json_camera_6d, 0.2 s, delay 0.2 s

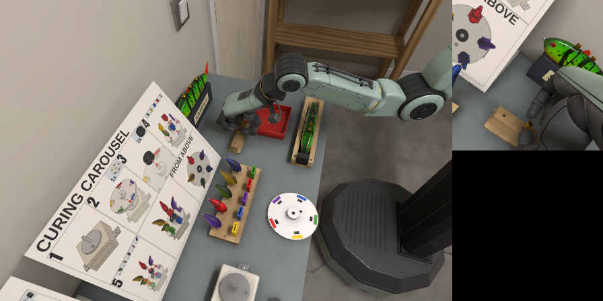R 39 -56 823, 6 59 81, -95 -22 23, 9, tips 22 36 129, 23 77 131, 8 52 89, -13 48 79. Base. Camera 669, -6 -59 -80
{"arm": {"position": [0.039, -0.056, 0.823], "rotation": [-0.316, 0.776, -0.546, -0.947, -0.224, 0.229], "gripper": 0.009, "thumb": [0.022, 0.036, 0.129], "index": [0.023, 0.077, 0.131], "middle": [0.008, 0.052, 0.089], "ring": [-0.013, 0.048, 0.079]}, "base": [0.000, 0.000, 0.000]}

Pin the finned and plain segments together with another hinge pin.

{"arm": {"position": [0.039, -0.056, 0.824], "rotation": [-0.316, 0.776, -0.546, -0.947, -0.224, 0.229], "gripper": 0.004, "thumb": [0.022, 0.040, 0.129], "index": [0.024, 0.072, 0.131], "middle": [0.008, 0.052, 0.089], "ring": [-0.013, 0.048, 0.079]}, "base": [0.000, 0.000, 0.000]}
